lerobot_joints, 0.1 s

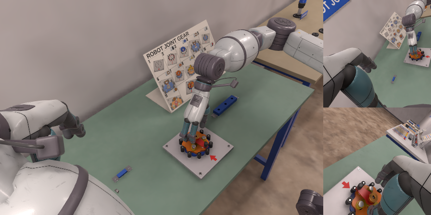R joints 130 30 -84 107 102 -60 -11, 646 115 102, 0 0 -100, 6 100 0, 62, tips 21 18 153, 30 101 155, 6 101 154. L joints 150 60 -57 61 104 -115 -35, 669 560 479, 0 0 -100, -61 79 0, 119, tips 21 14 152, 30 -130 154, 6 -130 154. Torso joints 279. Base. Camera 380 644 820, 45 -56 -70, -83 -55 -9
{"right_j1.pos": 130.0, "right_j2.pos": 30.2, "right_j3.pos": -83.8, "right_j4.pos": 107.0, "right_j5.pos": 102.0, "right_j6.pos": -60.4, "right_j7.pos": -10.6, "right_grip.pos": 52, "right_thumb_x.pos": 21.4, "right_thumb_y.pos": 18.1, "right_thumb_z.pos": 153.2, "right_index_x.pos": 29.8, "right_index_y.pos": 100.8, "right_index_z.pos": 154.6, "right_middle_x.pos": 5.8, "right_middle_y.pos": 100.8, "right_middle_z.pos": 154.4, "left_j1.pos": 149.5, "left_j2.pos": 59.6, "left_j3.pos": -56.7, "left_j4.pos": 61.2, "left_j5.pos": 103.8, "left_j6.pos": -115.2, "left_j7.pos": -34.6, "left_grip.pos": 100, "left_thumb_x.pos": 21.4, "left_thumb_y.pos": 13.5, "left_thumb_z.pos": 151.9, "left_index_x.pos": 29.9, "left_index_y.pos": -129.6, "left_index_z.pos": 153.6, "left_middle_x.pos": 5.8, "left_middle_y.pos": -130.1, "left_middle_z.pos": 154.5, "t1.pos": 278.9, "forward.pos": 0.0, "left.pos": 0.0, "turn_left.pos": 0.0}

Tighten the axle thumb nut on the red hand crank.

{"right_j1.pos": 130.0, "right_j2.pos": 30.3, "right_j3.pos": -83.9, "right_j4.pos": 107.3, "right_j5.pos": 101.5, "right_j6.pos": -60.2, "right_j7.pos": -9.8, "right_grip.pos": 38, "right_thumb_x.pos": 21.4, "right_thumb_y.pos": 26.5, "right_thumb_z.pos": 153.2, "right_index_x.pos": 29.8, "right_index_y.pos": 89.8, "right_index_z.pos": 154.6, "right_middle_x.pos": 5.8, "right_middle_y.pos": 89.8, "right_middle_z.pos": 154.4, "left_j1.pos": 149.6, "left_j2.pos": 59.6, "left_j3.pos": -56.6, "left_j4.pos": 61.2, "left_j5.pos": 103.9, "left_j6.pos": -115.2, "left_j7.pos": -34.6, "left_grip.pos": 100, "left_thumb_x.pos": 21.4, "left_thumb_y.pos": 13.5, "left_thumb_z.pos": 151.9, "left_index_x.pos": 29.9, "left_index_y.pos": -129.6, "left_index_z.pos": 153.6, "left_middle_x.pos": 5.8, "left_middle_y.pos": -130.1, "left_middle_z.pos": 154.5, "t1.pos": 278.9, "forward.pos": 0.1, "left.pos": 0.0, "turn_left.pos": 0.0}
